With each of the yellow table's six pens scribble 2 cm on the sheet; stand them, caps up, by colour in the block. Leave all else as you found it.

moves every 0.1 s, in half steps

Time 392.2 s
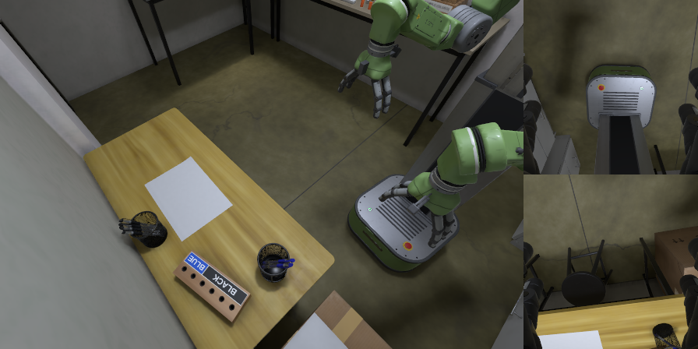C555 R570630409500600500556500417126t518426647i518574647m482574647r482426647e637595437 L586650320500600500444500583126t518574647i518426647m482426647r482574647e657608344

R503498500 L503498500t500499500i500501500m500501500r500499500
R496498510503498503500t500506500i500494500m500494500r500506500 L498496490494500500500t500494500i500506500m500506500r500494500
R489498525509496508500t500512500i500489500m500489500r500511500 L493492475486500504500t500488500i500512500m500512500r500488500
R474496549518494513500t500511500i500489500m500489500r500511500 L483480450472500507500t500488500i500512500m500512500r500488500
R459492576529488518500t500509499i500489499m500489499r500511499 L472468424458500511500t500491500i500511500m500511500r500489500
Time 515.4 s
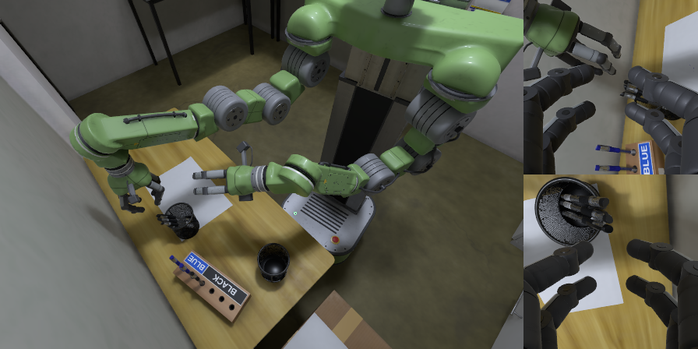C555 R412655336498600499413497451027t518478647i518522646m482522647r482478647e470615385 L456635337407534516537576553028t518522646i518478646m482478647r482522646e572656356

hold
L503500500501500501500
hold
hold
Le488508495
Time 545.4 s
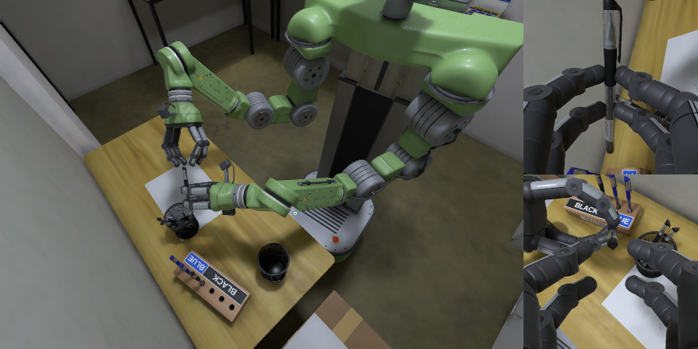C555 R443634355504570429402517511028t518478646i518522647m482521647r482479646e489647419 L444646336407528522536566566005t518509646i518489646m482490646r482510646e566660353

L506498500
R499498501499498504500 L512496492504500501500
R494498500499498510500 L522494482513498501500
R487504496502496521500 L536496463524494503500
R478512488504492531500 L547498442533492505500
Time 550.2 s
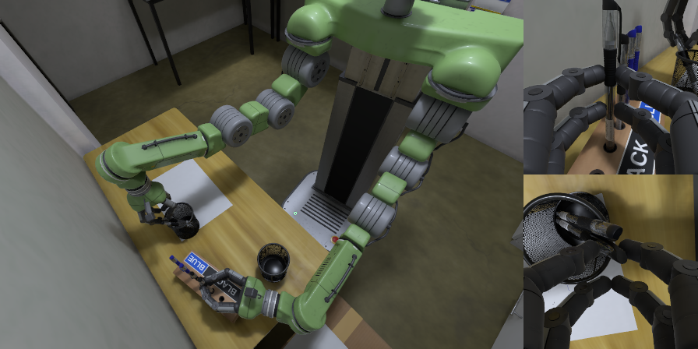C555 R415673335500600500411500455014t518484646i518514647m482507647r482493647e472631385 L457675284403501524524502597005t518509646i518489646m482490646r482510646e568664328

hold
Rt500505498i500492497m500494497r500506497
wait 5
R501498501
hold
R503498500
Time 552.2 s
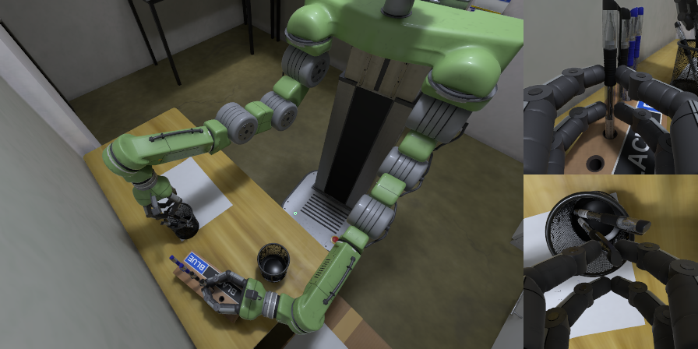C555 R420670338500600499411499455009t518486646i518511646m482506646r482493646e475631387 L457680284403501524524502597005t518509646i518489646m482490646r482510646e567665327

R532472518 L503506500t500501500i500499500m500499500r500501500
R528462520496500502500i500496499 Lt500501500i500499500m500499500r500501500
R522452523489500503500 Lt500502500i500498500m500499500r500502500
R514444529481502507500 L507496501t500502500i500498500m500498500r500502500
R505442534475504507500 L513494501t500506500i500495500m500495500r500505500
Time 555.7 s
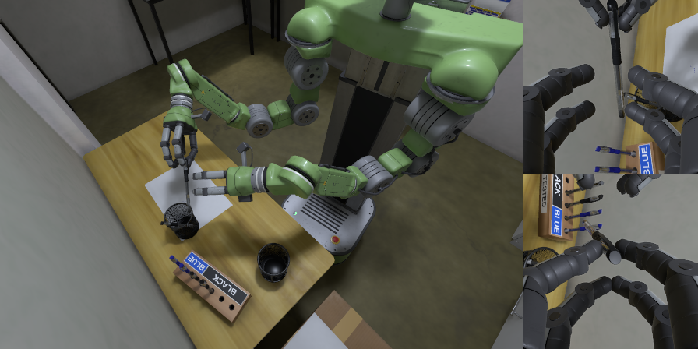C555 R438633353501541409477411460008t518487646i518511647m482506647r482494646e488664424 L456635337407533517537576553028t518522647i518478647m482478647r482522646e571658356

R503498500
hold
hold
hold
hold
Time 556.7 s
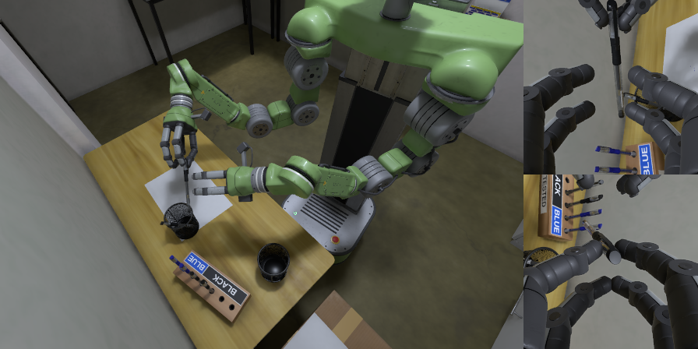C555 R438633353501541409477411460008t518487646i518511647m482506647r482494646e488664424 L456635337407533517537576553028t518522647i518478647m482478647r482522646e571658356

hold
hold
hold
hold
Rt500505498m500493497
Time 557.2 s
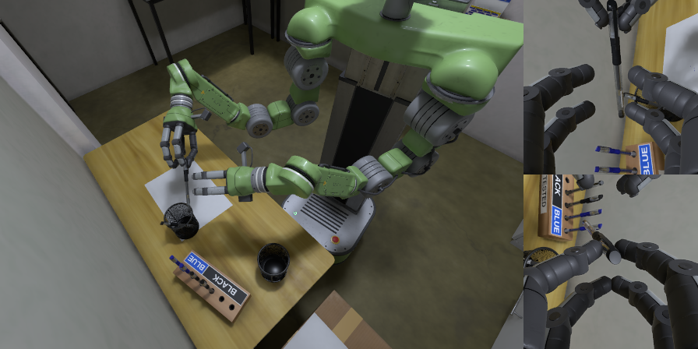C555 R438633353501541409477411460008t518487646i518511647m482506646r482494646e488664424 L456635337407533517537576553028t518522647i518478647m482478647r482522646e571658356

hold
hold
hold
hold
hold
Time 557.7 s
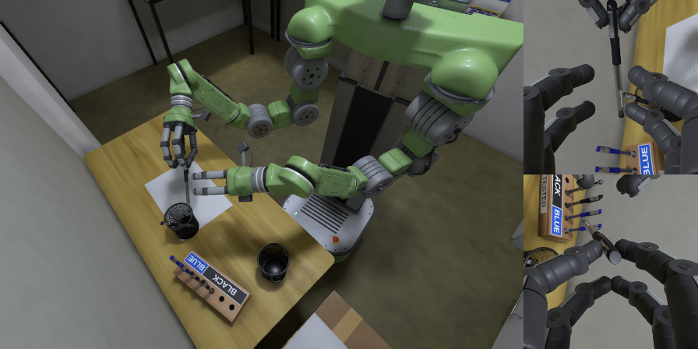C555 R438633353501541409477411460008t518487646i518511647m482506646r482494646e488664424 L456635337407533517537576553028t518522647i518478647m482478647r482522646e571658356

hold
L496504502503502500500t500498500i500502500m500502500r500499500
L488510505510502501500t500498499i500504499m500504499r500497499
L474518508514502502500t500493498i500511497m500511497r500490497
L465522512516502503500t500499500i500502500m500502500r500499500
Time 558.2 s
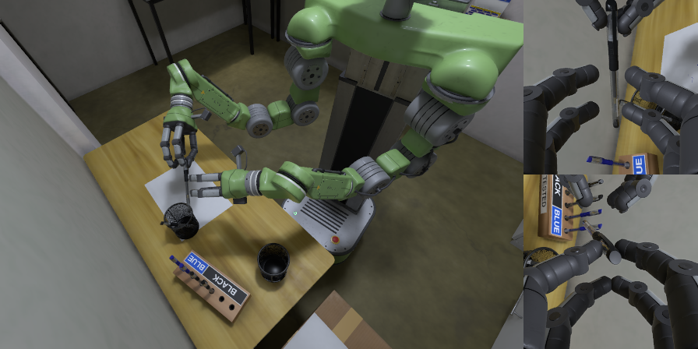C555 R438633353501541409477411460008t518487646i518511647m482506646r482494646e488664424 L451638338407531521537572558017t518517645i518484645m482484645r482516645e570658355

L465520512513502501500t500495499i500508498m500507498r500493499
L471512509507500501500t500502501i500496501m500496501r500503501
L479506505m500497501r500502501
L489504503
L497500503
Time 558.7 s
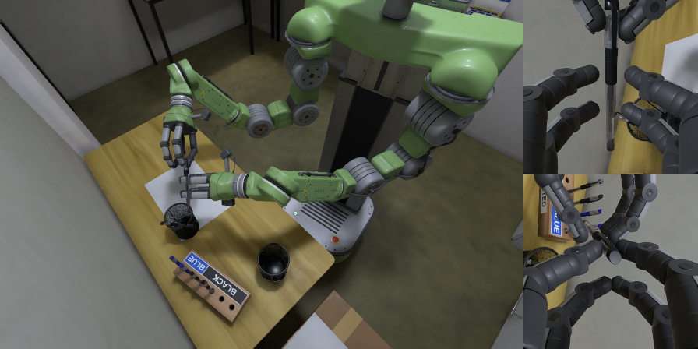C555 R438633353501541409477411460008t518487646i518511647m482506646r482494646e488664424 L445641340407529522537570562020t518518646i518482646m482482646r482518646e565658355

Lt500498500i500502500m500502500r500498500
L503498500t500496500i500504500m500505500r500496500
L500498500
Lt500496500i500504500m500505500r500496500
Lt500496500i500504500m500505500r500496500
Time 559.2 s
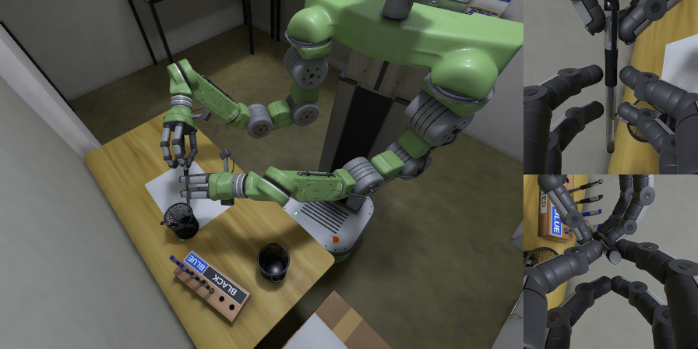C555 R438633353501541409477411460008t518487646i518511647m482506646r482494646e488664424 L444641340407529522537570562013t518515646i518486646m482486646r482514646e565658355

Lt500496500i500504500m500505500r500496500
Lt500496500i500504500m500505500r500496500
Lt500501500i500500501m500501500r500499500
Lt500495498i500508497m500508496r500492497
Lt500489495i500516493m500516492r500484493
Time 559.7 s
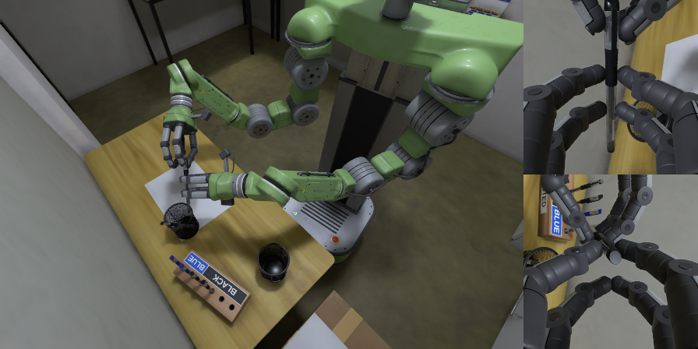C555 R438633353501541409477411460008t518487646i518511647m482506646r482494646e488664424 L444641340407529522537570562007t518512646i518489647m482490646r482512647e565658355

Lt500485493i500521489m500521489r500479489
hold
Li500519490
Lt500487494r500481491
hold
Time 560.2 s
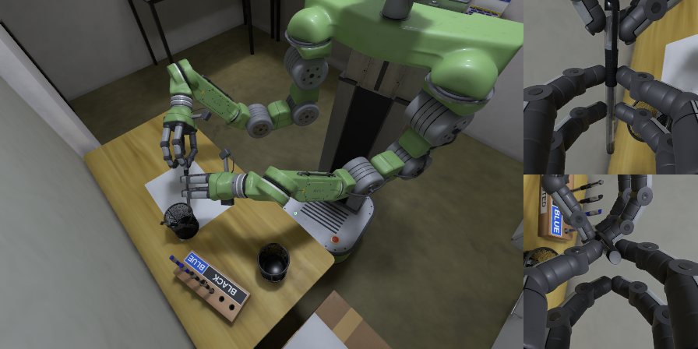C555 R438633353501541409477411460008t518487646i518511647m482506646r482494646e488664424 L444641340407529522537570562005t518510646i518490646m482491646r482510646e565658355

hold
hold
hold
hold
hold
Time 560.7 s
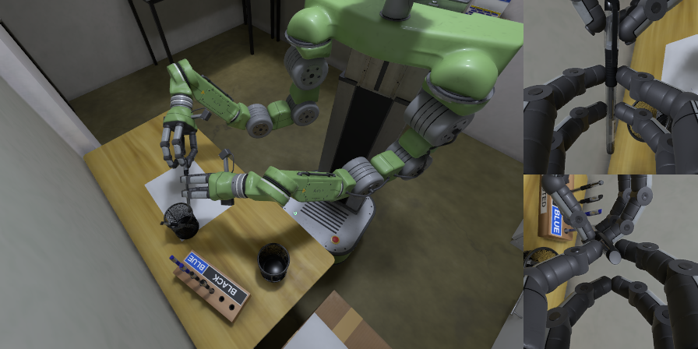C555 R438633353501541409477411460008t518487646i518511647m482506646r482494646e488664424 L444641340407529522537570562005t518510646i518490646m482491646r482510646e565658355

hold
hold
hold
hold
hold
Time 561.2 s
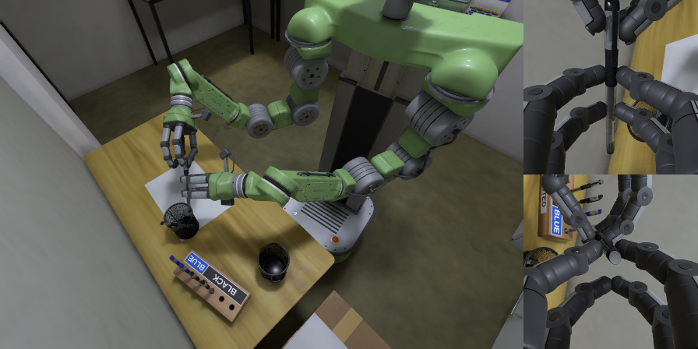C555 R438633353501541409477411460008t518487646i518511647m482506646r482494646e488664424 L444641340407529522537570562005t518510646i518490646m482491646r482510646e565658355

Rt500503499i500497499m500496498r500504498
R503498503t500501500i500499500m500499500r500501500
Rt500499500i500501500m500501500r500499500
Rt500498500i500502500m500502500r500498500
R503498500504498501500t500498500i500502500m500502500r500498500
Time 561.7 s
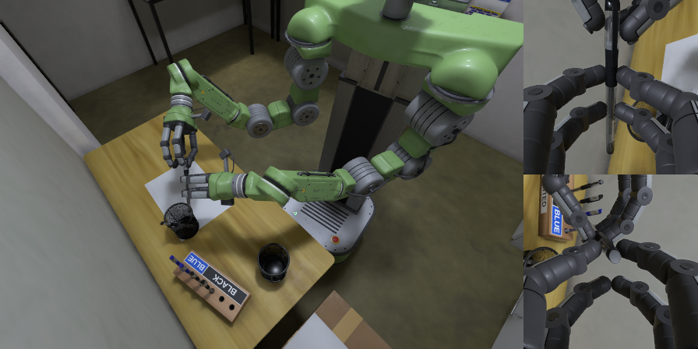C555 R438633353501541409477411460011t518485647i518512647m482508647r482493647e488664424 L444641340407529522537570562005t518510646i518490646m482491646r482510646e565658355

R503496500510496504500t500497500i500503500m500503500r500497500
R503496497517492508500t500495500i500506500m500509500r500491500
R501496496525490509500t500497500m500510500r500490500
R501494496529492510500t500499500
R503492497527492511500
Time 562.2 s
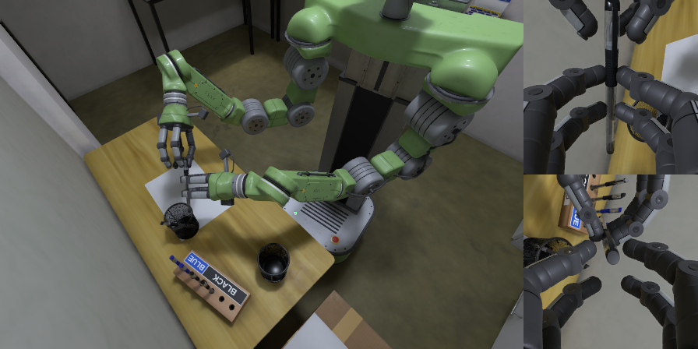C555 R438633352503559419487420441021t518481647i518518647m482518647r482483647e484655420 L444641340407529522537570562005t518510646i518490646m482491646r482510646e565658355

R504494498522492509500
R503494500513496506500
R503496500507498504500
hold
hold
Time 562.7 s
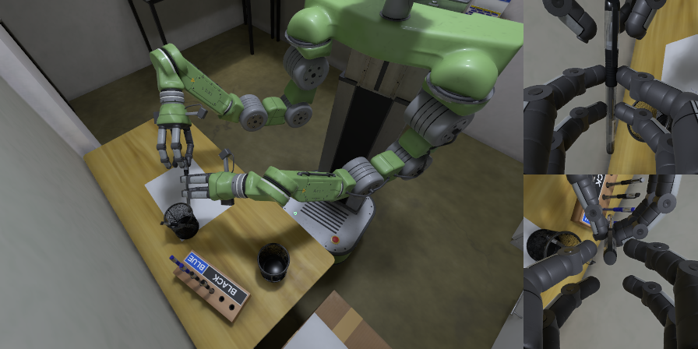C555 R438632352504566425492426434021t518481647i518519647m482519647r482482647e483648417 L444641340407529522537570562005t518510646i518490646m482491646r482510646e565658355

hold
R503498503499502499500t500505500i500494500m500494500r500505500
R504498504500502497500
Rt500505500i500494500r500505500
Rt500505500i500494500m500494500r500506500
Rt500505500i500494500m500494500r500505500
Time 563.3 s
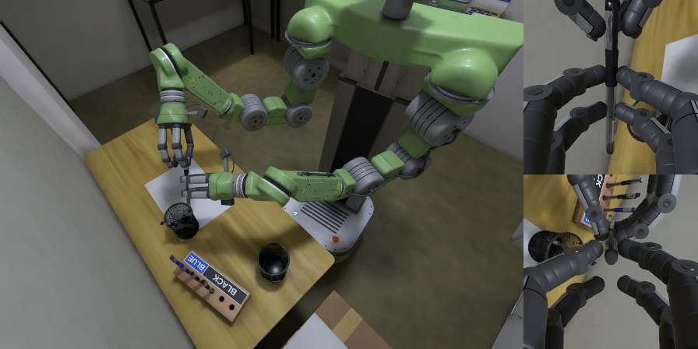C555 R438632353504566425490426434011t518487647i518514647m482513647r482486647e484648418 L444641340407529522537570562005t518510646i518490646m482491646r482510646e565658355

Rt500505500i500499500m500494500r500506500
Rt500500499m500494500r500506500
Rm500495500r500506500
Rt500509496i500484493m500489494r500511494
Rt500518492i500473486m500478486r500521487
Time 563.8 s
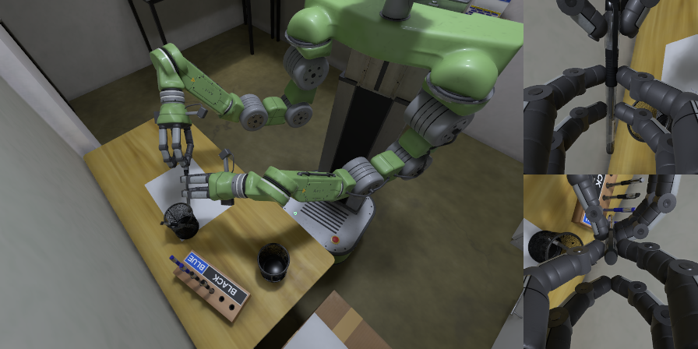C555 R438632353504566425490426434007t518489646i518512647m482506647r482494647e483648418 L444641340407529522537570562005t518510646i518490646m482491646r482510646e565658355

Rt500524488i500465480m500470479r500529480
Rm500471481
Rm500472482
hold
L503500500
L504502496
L504506493
L504508490
L504510487
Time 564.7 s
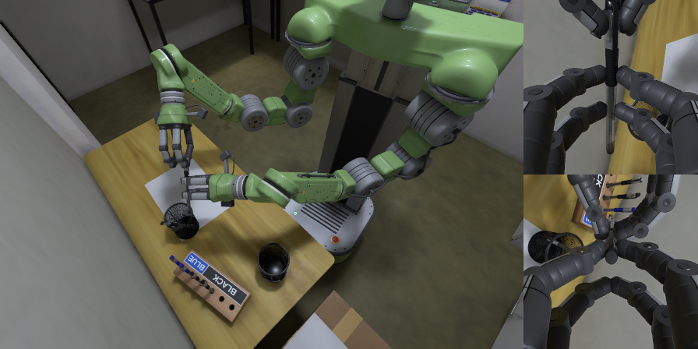C555 R438633352504566425490426434004t518491646i518511647m482504645r482495645e484649418 L444642339407529523536570562005t518511646i518490646m482491646r482510646e565658355

L505514486
R502494504500500500500 L504512487
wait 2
L503498500
hold
Rt500521489i500468481m500473483r500526484 L503500500
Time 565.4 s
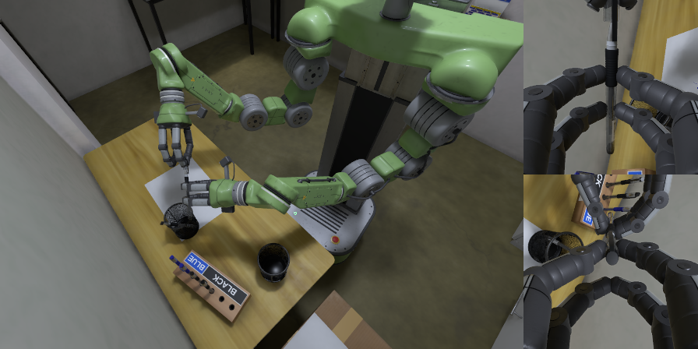C555 R438632353504566425490426434004t518491646i518511647m482504645r482495645e483648418 L444644337407529522537570562005t518510646i518490646m482491646r482510646e565659354

Rt500519490i500470483m500476485r500524486 L503504494
Rt500518491i500472485m500477487r500522487 L504510487
Rt500517492i500473486m500479488r500521488 L505514480m500519491
Ri500474486r500520488 L503518481499502501500
Rt500516492i500474487m500480489r500520489 L504518501490504502500
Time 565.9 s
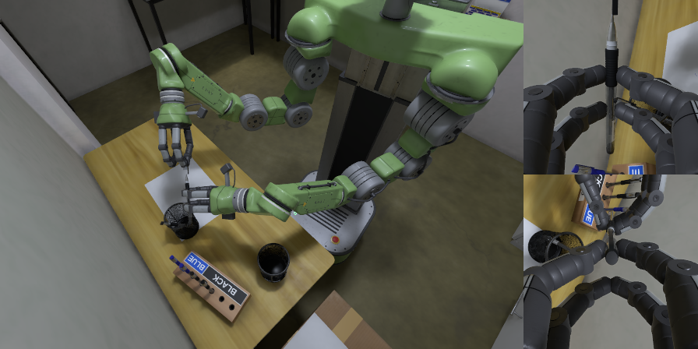C555 R438632353504566425490426434004t518491646i518511647m482505645r482495645e483648418 L444648333407529523537570561005t518510646i518490646m482491646r482510646e565660352

Ri500475487r500519489 L507518528480506504500
Rm500481489 L507526558466512507500
Ri500476488r500519490 L505536578454516509500
L501542582447518511500
Rm500481490 L497542578447520511500
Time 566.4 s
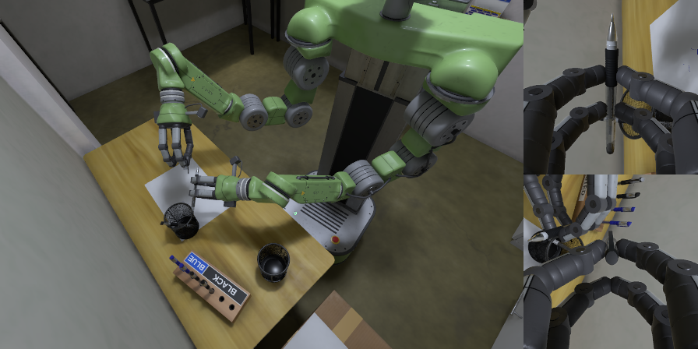C555 R438632353504566425490426434005t518491646i518511647m482505645r482494645e483648418 L445657349408531523537588529005t518510646i518490646m482491646r482510646e569667359

L491542573447520511500
L485542570447522511500
L481542566447522511500
L476542559445520513500
L470542554445522513500
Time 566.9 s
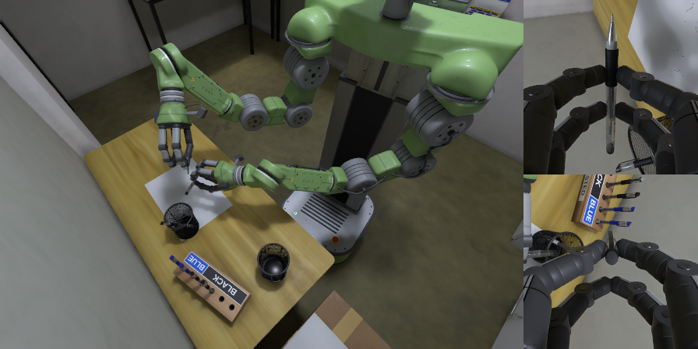C555 R438632353504566425490426434005t518491646i518511647m482505646r482494645e483648418 L439669367409534524527593474005t518510646i518490646m482491646r482510646e568673366

L466540550447522511500
L460540545447522511500
L454542539448522513500
L449542535448522513500
L448542528450520511500
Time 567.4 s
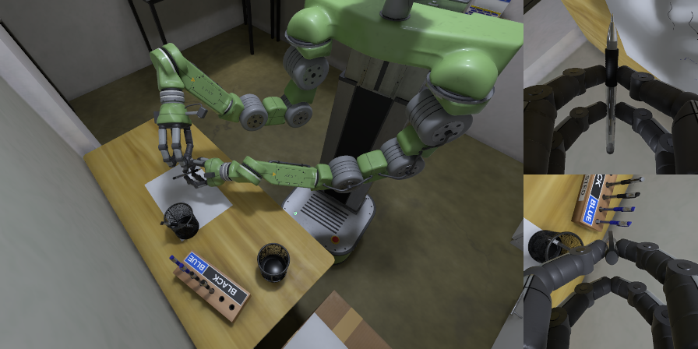C555 R438632353504566425490426434005t518491646i518511647m482505646r482494645e483648418 L427681379410537526508569429005t518510646i518490646m482491646r482510646e559673369

L456540519461516510500
L469538510475512507500
L486530501486506504500
L497518494
L499508489
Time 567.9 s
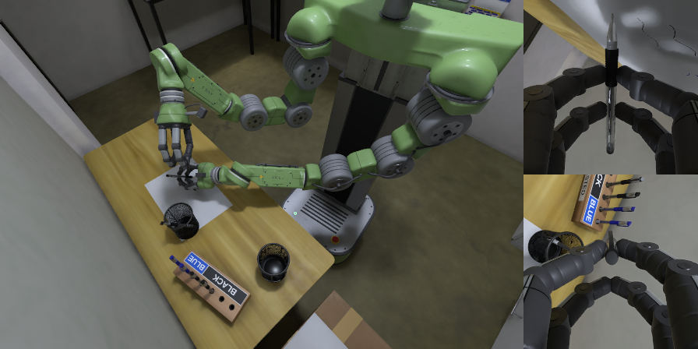C555 R438632353504566425490426434005t518491646i518511647m482505646r482494645e483648418 L419690381411538526497552415005t518510646i518490646m482491646r482510646e552673370

L497500489
L490502493
L486500498
L488500495
L495500490
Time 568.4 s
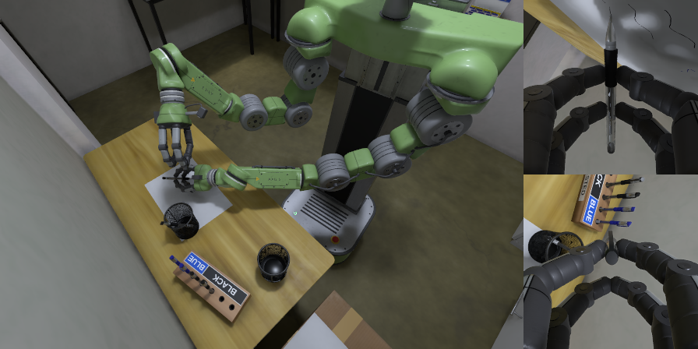C555 R438632353504566425490426434005t518491646i518511647m482505646r482494645e483648418 L416691379411538526498552415005t518510646i518489646m482491646r482511646e549671369

L501498484
L500498482
L494498486
L488496492
L493488496
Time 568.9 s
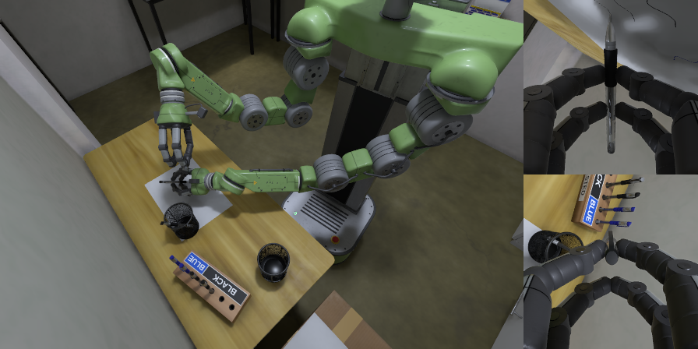C555 R438632353504566425490426434005t518491646i518511647m482505646r482494645e483648418 L414691376411538526498552415005t518510646i518489646m482491646r482511646e547669367

L501476499503498500500
L526464502515494498500
L553456504527488494500
L574454502538482491500
L586452500548480489500
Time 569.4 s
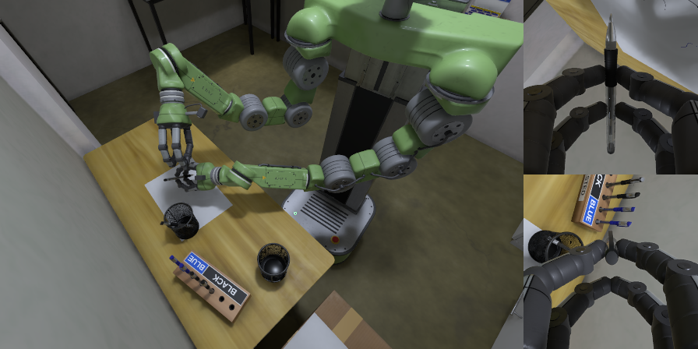C555 R438632353504566425490426434005t518491646i518511647m482505646r482494645e483648418 L423682376410537525507567426005t518510646i518489646m482491646r482511646e555672368

L585452493553480489500
L577452486553478489500
L567454477556478489500
L556452467556480489500
L547452457555480487500
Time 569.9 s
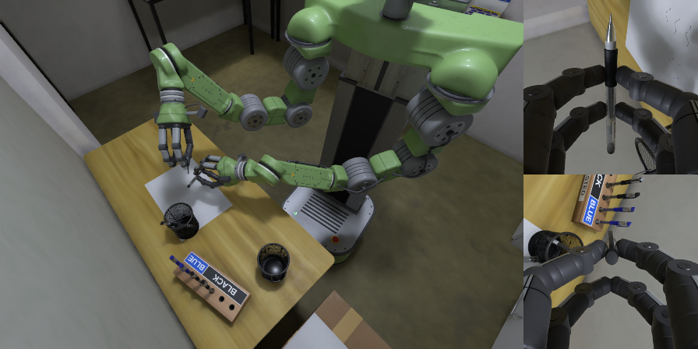C555 R438632353504566425490426434005t518491646i518511647m482505646r482494645e483648418 L441671372409534524525591466005t518510646i518489646m482491646r482511646e571674368

L537452450553480489500
L525452439555480490500
L516452431556480489500
L506454422553480489500
L497454417553480489500
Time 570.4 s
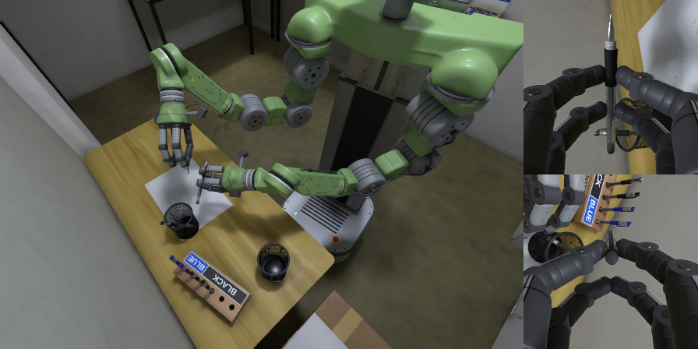C555 R438632353504566425490426434005t518491646i518511647m482505646r482494645e483648418 L448657353408531524537589525005t518510646i518489646m482491646r482511646e572669362

L488456411550482489500
L483460414545484492500
L485470436534486495500
L491480457522490496500
L498486479
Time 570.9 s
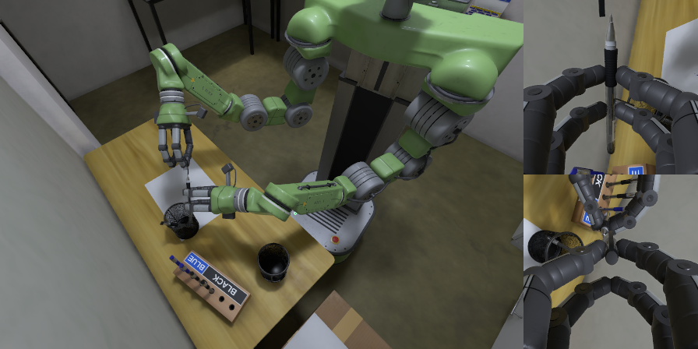C555 R438632353504566425490426434005t518491646i518511647m482505646r482494645e483648418 L444648334407529523537570561005t518510646i518489646m482491646r482511646e565661352

Ri500477489r500518490
L503500500500500500500
hold
hold
R503500497t500514494i500479491m500484492r500516492
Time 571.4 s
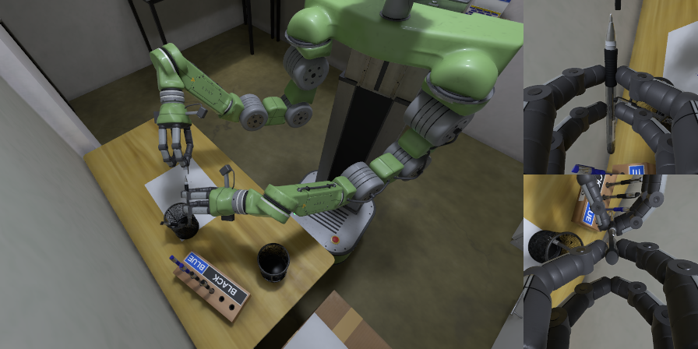C555 R438632353504566425490426434005t518491646i518511647m482505646r482494645e483648418 L444648333407529523537569562005t518510646i518489646m482491646r482511646e565660352

R504502493501500501500t500511495i500484493m500488494r500512494
R505504488t500509496i500487495m500491496r500509496
R505508486503502500500t500507497i500489496m500493497r500506497
R503512484i500490497m500495498r500505498
R503512484t500506498i500491497m500496498r500504498
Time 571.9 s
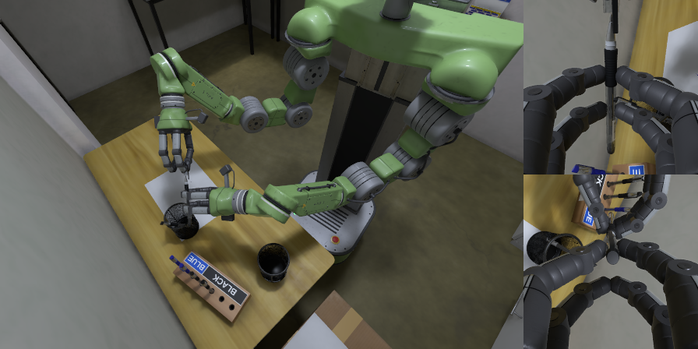C555 R438634349503567426490427433006t518491647i518512648m482505646r482493646e484649416 L444648333407529523537570562005t518510646i518489646m482491646r482511646e565660352

R503512484t500505498i500492497
R502512486m500497499r500503499
R504508490t500504498i500492497
R503506494i500493497m500498499r500502499
hold
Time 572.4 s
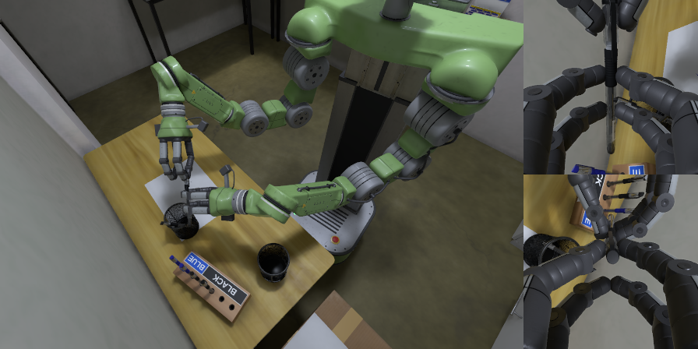C555 R438637346503567426490427433006t518490647i518512648m482506646r482493646e484652414 L444648333407529523537570562005t518510646i518489646m482491646r482511646e565660352

R504498498
hold
Rt500504499
Rt500507498i500489496m500494498r500506498 Lt500484491i500524486m500523488r500476487
Rt500516492i500475488m500480489r500520490 L503496503t500474484i500536475m500535477r500464476
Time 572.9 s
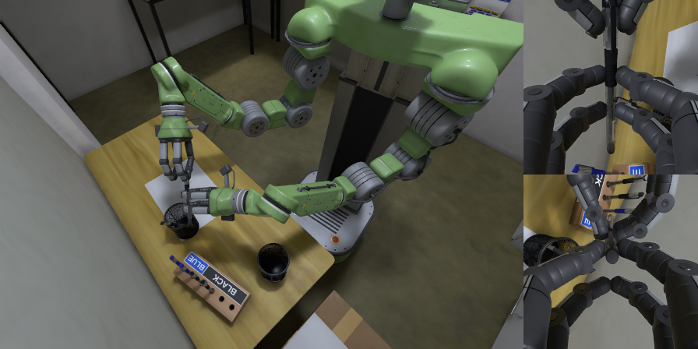C555 R438637346503567426490427433006t518490647i518512648m482506646r482493646e484652414 L444648333407529523537570562005t518510646i518490646m482491646r482510646e565660352

Rt500527484i500461475m500467477r500533478 L503494506t500471481i500541470m500540472r500460471
Rt500532478i500454466m500460468r500540469 L502490510m500540471r500460471
L502486513
L504482517i500541470
Rt500530480 L502480521
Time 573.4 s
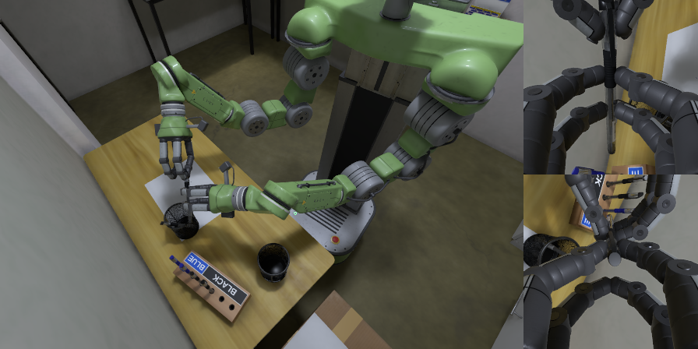C555 R438637346503567426490427433003t518493645i518512647m482504645r482495645e484652414 L444646335407530522537569562003t518509645i518489645m482491646r482510645e565660353

Rt500529481 L501476523
L501474523
L501478520i500541471m500540470
hold
R504510490
hold
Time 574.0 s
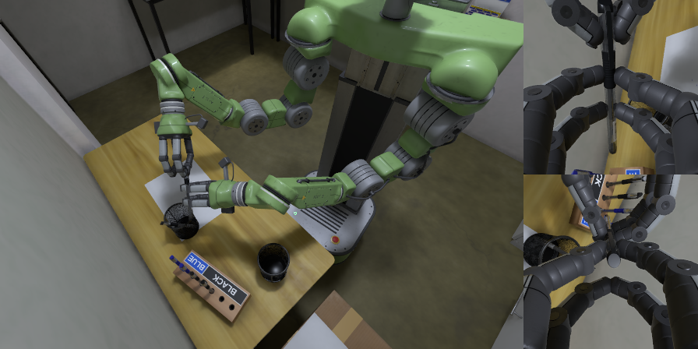C555 R438636347503567426490426433003t519492645i518511647m482504645r482495645e483651415 L444645336407530522537569563003t518508644i518489645m482492646r482510645e565659353

L502482513t500475485i500539474m500538473r500462474
L501492501t500479488i500534479m500533478r500467479
L502502491t500482490i500530483m500530482r500471483
L502502491t500483491i500527485m500527484r500473485
Lt500484492i500525487m500525486r500476487
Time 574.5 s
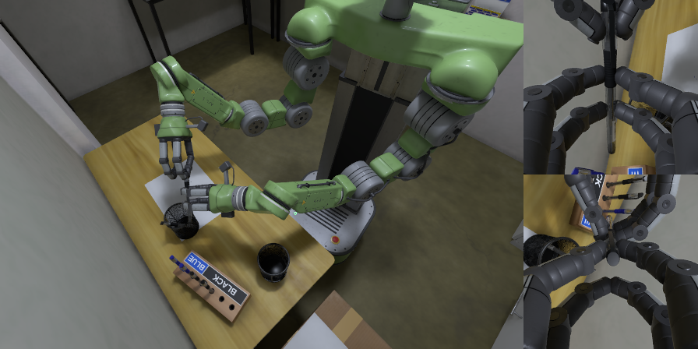C555 R438637346503567426490427433003t519492645i518511647m482504645r482495645e483652414 L444646334407529523537569562004t518509645i518489645m482491646r482510646e565660353

Lt500485493i500523488m500523487r500477488
Lt500486493i500522489m500522488r500478489
Rt500524487i500463477m500469479r500531479 Li500520490m500521489r500479489
R504500498t500508496i500486494m500488494r500512494 Lt500487494r500479490
Rt500499500i500500501m500501500r500499500 Lm500520490r500480490
R503500500i500501500 Li500519491
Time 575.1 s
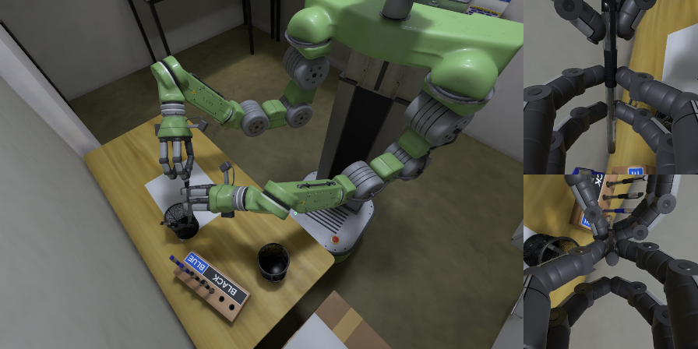C555 R438637346503567426490427433006t518490646i518512647m482505645r482494645e484652414 L444646334407529523537569562005t518510645i518489646m482491646r482511646e565660352

R503498500t500499500i500502500m500501500r500499500
R504494504t500499499i500502499m500501499r500499499
R503488511t500495500i500505500m500507500r500493500 L503496503
R501482520t500487500i500511499m500514500r500488500
R501476525t500489501i500508500m500513501r500488501
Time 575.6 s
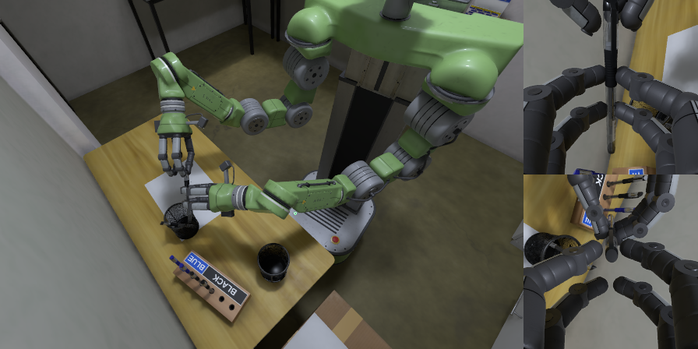C555 R438635348503567426490427433018t518484646i518517647m482512645r482487645e484650415 L444646335407529523537570562005t518510646i518489646m482491646r482511646e565660353

R503478524t500495501m500510501r500491501
R504484517i500501500
hold
R501496501
hold
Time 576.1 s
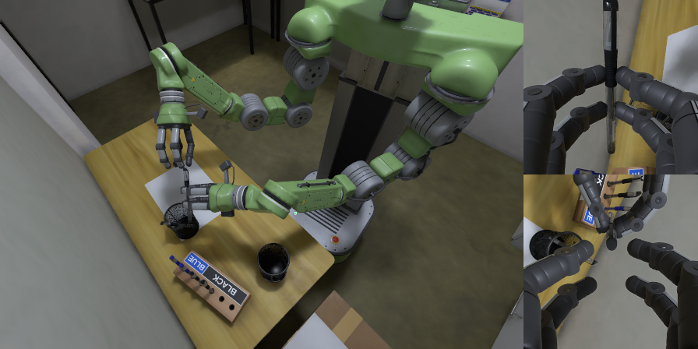C555 R438632352503567426490427433027t518479647i518522647m482521646r482479646e484647417 L444646335407529523537570562005t518510646i518489646m482491646r482511646e565660353

Rt500499500
L506498500
R500498500500502503500 L511496494504498501500
R494502497502508504500 L520494483510496501500
R484514485503520503500 L537494468519494503500
